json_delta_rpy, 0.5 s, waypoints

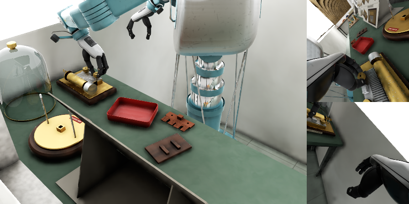R 323 -89 95, 0 0 -100, 100 0 0, 55, tips 15 12 124, 21 82 126, 4 82 125. L 411 229 70, 0 -1 -100, 96 -29 0, 15, tips 15 -31 124, 23 -63 125, 6 -61 124. Base. Camera -24 1140 617, 19 -80 -57, -98 -22 -1

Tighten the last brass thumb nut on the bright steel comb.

{"right": {"position": {"x": -0.3, "y": 0.3, "z": 0.0}, "grip": 0.58, "thumb": {"thumb_x": 0.1, "thumb_y": -0.7, "thumb_z": 0.2}, "index": {"index_x": 0.0, "index_y": 0.8, "index_z": 0.1}, "middle": {"middle_x": 0.0, "middle_y": 0.2, "middle_z": 0.0}}, "left": {"position": {"x": 0.1, "y": 3.3, "z": 11.7}, "rotation": {"roll": 0.7, "pitch": -0.4, "yaw": 11.0}, "grip": 0.22, "thumb": {"thumb_x": 0.4, "thumb_y": 3.3, "thumb_z": 0.4}, "index": {"index_x": -0.1, "index_y": -2.6, "index_z": 0.3}, "middle": {"middle_x": 0.0, "middle_y": -3.7, "middle_z": 0.4}}}
